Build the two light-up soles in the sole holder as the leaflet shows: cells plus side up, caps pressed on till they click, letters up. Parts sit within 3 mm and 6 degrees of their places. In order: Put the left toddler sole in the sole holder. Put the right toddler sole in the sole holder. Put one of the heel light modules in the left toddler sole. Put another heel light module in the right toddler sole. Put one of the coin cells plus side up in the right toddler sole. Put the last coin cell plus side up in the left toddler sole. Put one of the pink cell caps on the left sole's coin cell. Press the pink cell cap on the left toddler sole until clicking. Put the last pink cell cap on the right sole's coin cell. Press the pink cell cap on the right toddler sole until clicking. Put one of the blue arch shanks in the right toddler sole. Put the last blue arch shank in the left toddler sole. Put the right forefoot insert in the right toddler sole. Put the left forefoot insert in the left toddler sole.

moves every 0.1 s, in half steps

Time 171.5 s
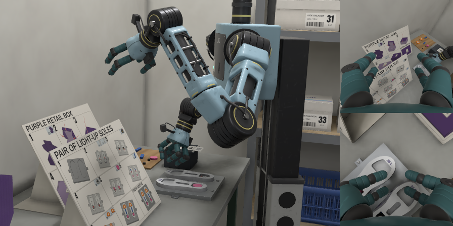C511 R500627667463590477451502587030t518477609i519523609m481523609r481477609e577576731 L470533589452557567581500558085t519551631i519449631m481449631r481551631e539561533

R431484608504526494500
R429490607504528494500
R427494608504530494500
R432500609504530494500
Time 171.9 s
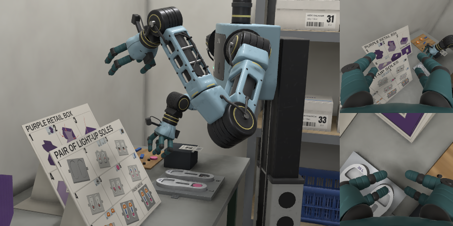C511 R488626685463592485466502594030t518477609i519523609m481523609r481477609e573576735 L470533589452557567581500558085t519551631i519449631m481449631r481551631e538561533

R435504610505530496500
R443512613505530496500
R449516617505532496500e479496517
R463522619503532496500e487492519
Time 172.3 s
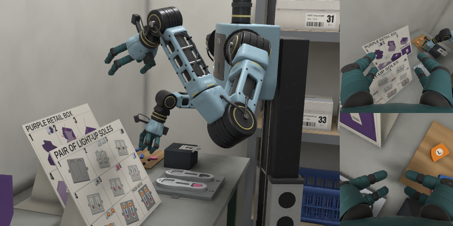C511 R478628704464593493483501599030t518477609i519523609m481523609r481477609e569576737 L470533589452557567581500558085t519551631i519449631m481449631r481551631e539561533

R476526622503530496500
R496530622503528496500
R509532617502524495500
R525534603503520496500
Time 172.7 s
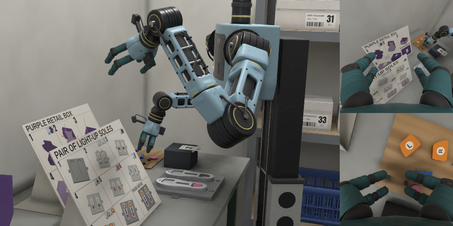C511 R477633724466594498498501600030t518477609i519523609m481523609r481477609e569574741 L470533590452557567581500558085t519551631i519449631m481449631r481551631e538561533

R529534586503516496500
R532534562
R528532544502506499500
R518522525502504499500
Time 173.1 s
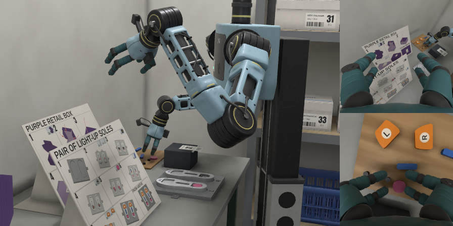C511 R481639735467595501504500600030t518477609i519523609m481523609r481477609e574571742 L470533590452557567581500558085t519551631i519449631m481449631r481551631e538561533

R510512511
hold
R503500501
hold
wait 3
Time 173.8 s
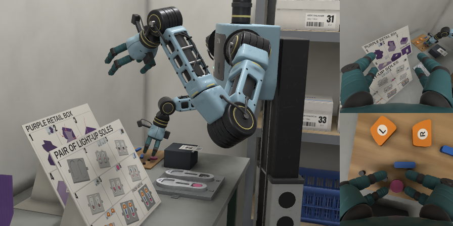C511 R482639736468595502505500600030t518477609i519523609m481523609r481477609e574571741 L470533590452557567581500558085t519551631i519449631m481449631r481551631e538561533

R504498498
hold
hold
R502500499
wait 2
R501508502
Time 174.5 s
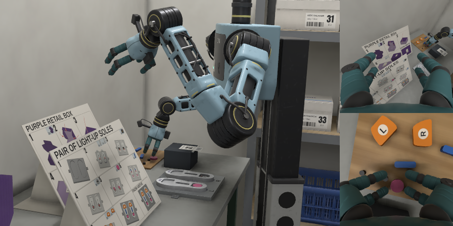C511 R482639735468595502505500600030t518477609i519523609m481523609r481477609e574571741 L470533590452557567581500558085t519551631i519449631m481449631r481551631e538561533

R502514504
R502518504e495498503
R501516502t500505500i500495500m500495500r500505500e497498504
R501512502
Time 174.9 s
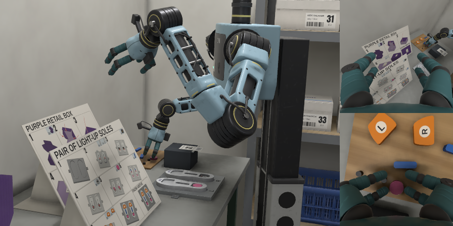C511 R482642736468595502505500600028t518478609i519522609m481523609r481477609e574571741 L470533589452557567581500558085t519551631i519449631m481449631r481551631e539561533

R501508502t500505500i500495500m500495500r500505500
Rt500505500i500495500m500495500r500505500
R502502499t500501499i500499499m500499499r500501499
Rt500502498i500497498m500496498r500504498
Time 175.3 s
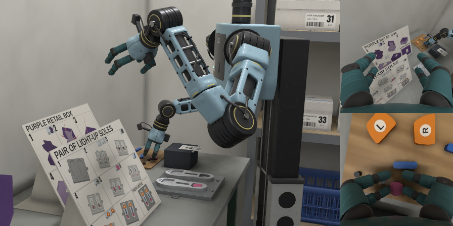C511 R482643736468595502505500600017t518484609i519517609m481519609r481481609e573571742 L470533589452557567581500558085t519551631i519449631m481449631r481551631e539561533

Rt500502499i500497498r500504498
hold
Rt500501500m500496499
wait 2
R503496501
R502490499
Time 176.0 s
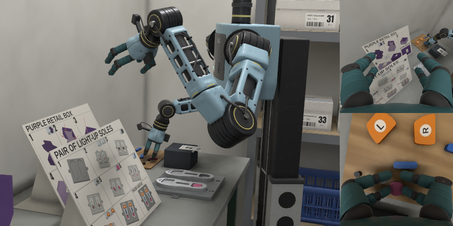C511 R482643736468595502505500600012t518485608i519514608m481518609r481482609e573571742 L470533589452557567581500558085t519551631i519449631m481449631r481551631e539561533

R502482499
R502478499
R503482501
Rr500504499
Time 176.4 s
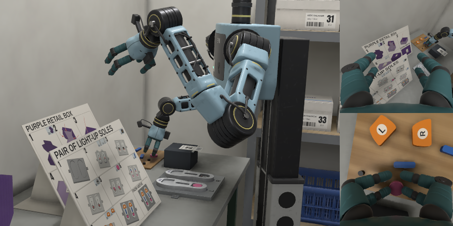C511 R482640736468595502505500600012t518485608i519514608m481518609r481482609e574571742 L470533589452557567581500558085t519551631i519449631m481449631r481551631e539561533

hold
hold
R493490490
R482480475t500502499i500498499m500494497r500506497
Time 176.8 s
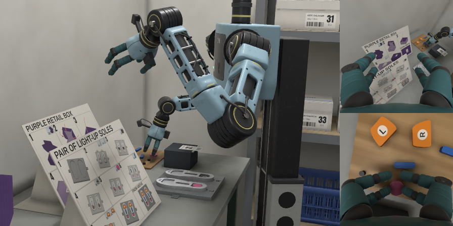C511 R482639735468595502505500600012t518485608i519514607m481518609r481482610e574571742 L470533590452557567581500558085t519551631i519449631m481449631r481551631e539561533

R468470451i500497499r500507496
R459464428499498498500i500497498m500493496
R461458408499496498500i500498499
R471456396499494498500e453528480
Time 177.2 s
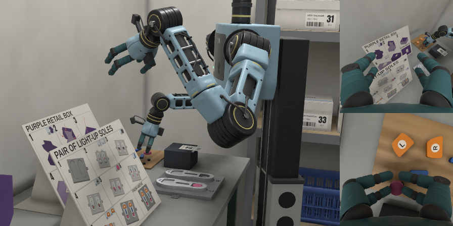C511 R475633723469595501504500600008t518487607i519511606m481518609r481482610e568575740 L470533590452557567581500558085t519551631i519449631m481449631r481551631e539561533

R493454393499490498500
R516454393497486499500
R539456395497484499500
R555462401497482499500
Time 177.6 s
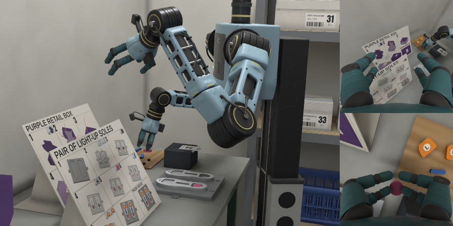C511 R478625705469595499496500600007t518487607i519511606m481518609r481482610e564578736 L470533589452557567581500558085t519551631i519449631m481449631r481551631e539561533

R568474406498484501500e527500487
R577486410498484501500e537496489
R586502415499488503500e546490489
R590514420499490503500e553486486
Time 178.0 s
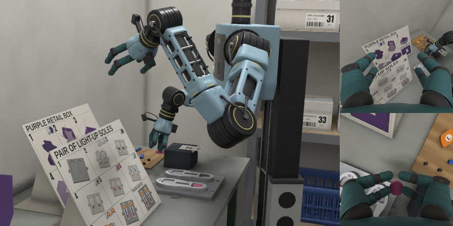C511 R490624690468595496488500599007t518487607i519511606m481518609r481482610e570578734 L470533589452557567581500558085t519551631i519449631m481449631r481551631e538561533

R596522426499492503500
R599526433498492501500
R602528440
R605530446498494501500
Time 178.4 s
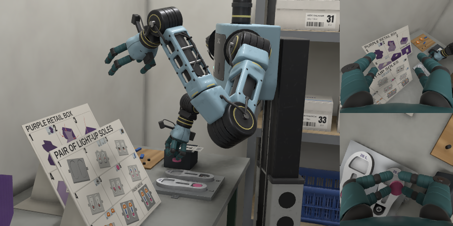C511 R507628679468595495484500599007t518487607i519511606m481518609r481482610e581574732 L470533589452557567581500558085t519551631i519449631m481449631r481551631e538561533

R608530451500494500500e556460498
R607530454500492500500e552458502
R596526464e541464503
R581526470497494499500
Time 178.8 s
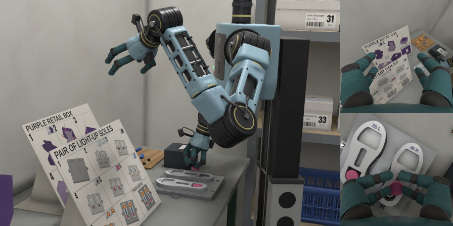C511 R523633671468594494481500598007t518487607i519511606m481518609r481482610e590567731 L470533589452557567581500558085t519551631i519449631m481449631r481551631e539561533

R561524480
R547524487500496500500
R528516493500498500500
hold
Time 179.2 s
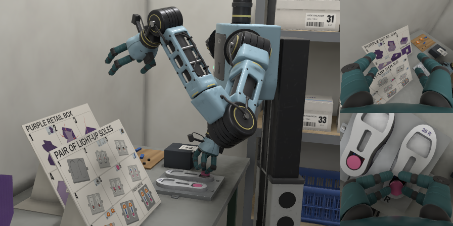C511 R531636669468594493479500598007t518487607i519511606m481518609r481482610e593564731 L470533589452557567581500558085t519551631i519449631m481449631r481551631e538561533

hold
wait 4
R499500503
hold
hold
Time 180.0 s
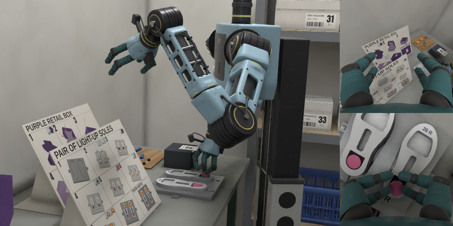C511 R531636669468594493479500598007t518487607i519511606m481518609r481482610e593564731 L470533589452557567581500558085t519551631i519449631m481449631r481551631e538561533

hold
R498502501
R498506501
R498510501
R498512501
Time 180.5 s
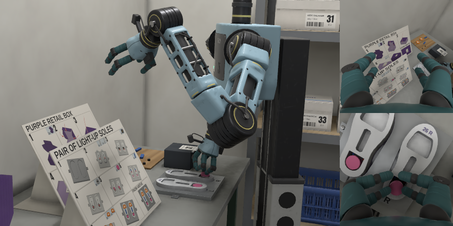C511 R530637669468594493479500598007t518487607i519511606m481518609r481482610e593565731 L470533589452557567581500558085t519551631i519449631m481449631r481551631e538561533

R501512502
R501510502
hold
R501504502
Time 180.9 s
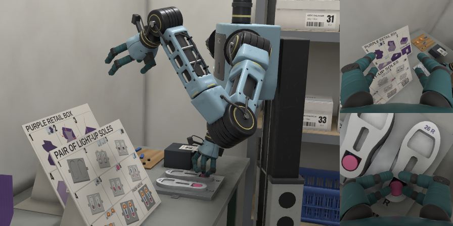C511 R530639669468594493479500598007t518487607i519511606m481518609r481482610e593565731 L470533589452557567581500558085t519551631i519449631m481449631r481551631e538561533

hold
hold
Ri500501501m500494497r500506497
Rt500496501i500505502m500498498r500502498
Rt500492501i500509502m500502499r500498499
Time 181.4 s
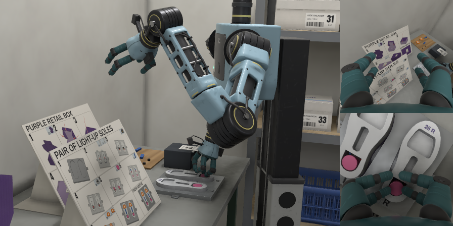C511 R530639669468594493479500598011t518486608i519513607m481518609r481482609e593565731 L470533589452557567581500558085t519551631i519449631m481449631r481551631e539561533

Rt500492502i500510503m500504500r500496500
Ri500507502m500504500r500496500
Ri500504501
Rt500499500r500497500
Rm500502501r500497501
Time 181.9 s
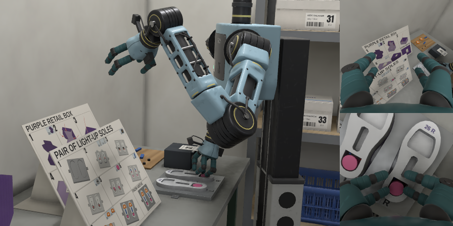C511 R530639669468594493479500598026t518479609i519521609m481521608r481478608e593565731 L470533589452557567581500558085t519551631i519449631m481449631r481551631e538561533

Rm500502501
hold
Rm500503501
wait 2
R504496503r500499501
R506490504
Rm500501501
Rm500499500r500501500
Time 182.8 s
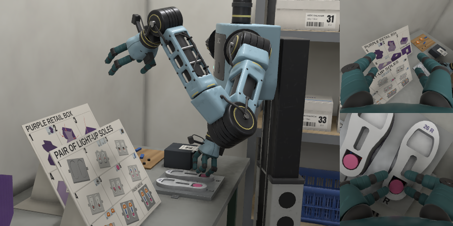C511 R531638669468594493479500598027t518479609i519521609m481523609r481477609e593564731 L470533589452557567581500558085t519551631i519449631m481449631r481551631e538561533

R501498502
Rm500498500
Rt500505500i500495500m500495500r500505500
Rm500495500r500505500
Rt500505500i500495500m500495500r500505500
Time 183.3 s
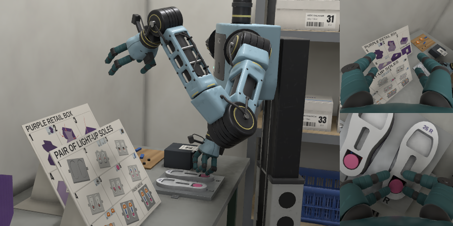C511 R531638669468594493479500598019t519483609i519518609m481519609r481481609e593564731 L470533589452557567581500558085t519551631i519449631m481449631r481551631e538561533

Rt500504500i500495500m500495500r500505500
Rt500501500i500498499m500498499r500502499
Rt500503498i500495497m500495497r500505497
Rt500501499i500499499m500498499r500502499
Rt500502498i500497498m500496498r500504498
Rt500499501i500501501m500501501r500499501
R500504500t500501500i500499500m500499500r500501500
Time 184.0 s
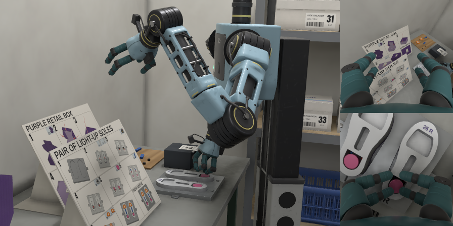C511 R531638669468594493479500598010t518486607i519513607m481513607r481487607e593564731 L470533589452557567581500558085t519551631i519449631m481449631r481551631e538561533

R500510500t500500502i500501502m500501502r500499502
R500514500t500500501
R498516501r500499501
R498516501
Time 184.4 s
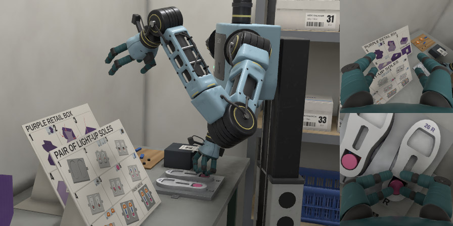C511 R531639669468594493479500598011t518486609i519514609m481514608r481487608e593565731 L470532589452557567581500558085t519551631i519449631m481449631r481551631e539561533

R496516502r500499501
Rr500499502
R498512501m500501503r500499503
hold
